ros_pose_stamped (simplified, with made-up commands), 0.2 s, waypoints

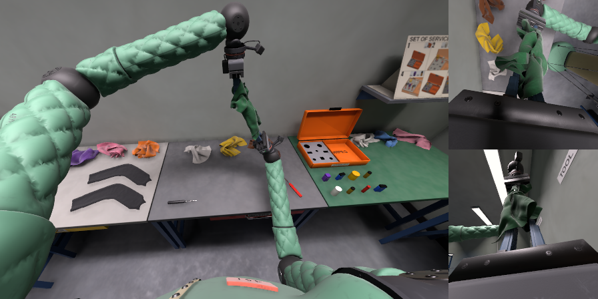R 697 -192 1163, 12 57 81, 98 -21 0, 25. L 707 -105 1333, -2 -9 -100, -100 9 1, 18. Base. Head -5 44. Camera 146 -8 1582, 71 -6 -70, -9 -100 0
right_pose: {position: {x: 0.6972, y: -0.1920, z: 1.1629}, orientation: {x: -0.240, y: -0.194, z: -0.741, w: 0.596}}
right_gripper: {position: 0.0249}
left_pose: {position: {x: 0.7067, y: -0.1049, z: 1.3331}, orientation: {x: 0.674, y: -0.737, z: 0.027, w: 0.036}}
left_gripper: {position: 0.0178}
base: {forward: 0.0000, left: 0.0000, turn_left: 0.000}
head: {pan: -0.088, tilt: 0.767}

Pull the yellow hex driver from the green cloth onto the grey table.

right_pose: {position: {x: 0.6968, y: -0.1897, z: 1.1683}, orientation: {x: -0.239, y: -0.194, z: -0.741, w: 0.596}}
left_pose: {position: {x: 0.7067, y: -0.1050, z: 1.3334}, orientation: {x: 0.674, y: -0.737, z: 0.028, w: 0.036}}
left_gripper: {position: 0.0087}
